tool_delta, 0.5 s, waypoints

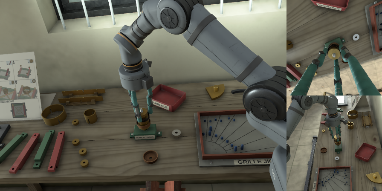R -98 687 801, 0 100 1, 97 0 25, 49. Camera 1626, -8 60 79, 99 13 0

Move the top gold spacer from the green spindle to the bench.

R500500503500500501486
